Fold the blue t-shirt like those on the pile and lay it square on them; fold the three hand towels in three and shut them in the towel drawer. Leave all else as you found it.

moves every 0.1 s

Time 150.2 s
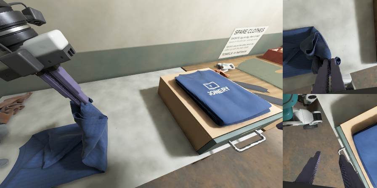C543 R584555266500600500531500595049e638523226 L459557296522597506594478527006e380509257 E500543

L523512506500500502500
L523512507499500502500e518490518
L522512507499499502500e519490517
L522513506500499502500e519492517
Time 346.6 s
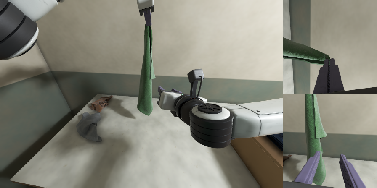C531 R531555342496526596599517499051e607524272 L511489383519550584485416553002e449497287 E506531

hold
hold
hold
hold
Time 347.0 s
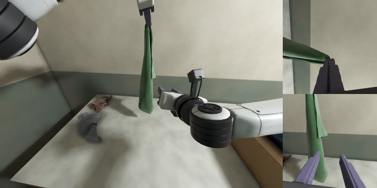C531 R531555342496526596599517499051e607524272 L511489383519550584485416553002e449497287 E506531

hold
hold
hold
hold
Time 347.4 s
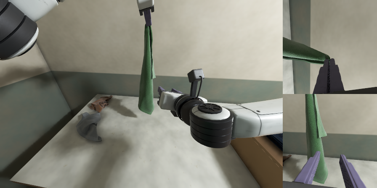C531 R531555342496526596599517499051e607524272 L511489383519550584485416553002e449497287 E506531

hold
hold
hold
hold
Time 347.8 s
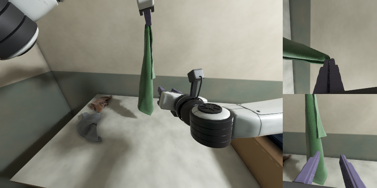C531 R531555342496526596599517499051e607524272 L511489383519550584485416553002e449497287 E506531

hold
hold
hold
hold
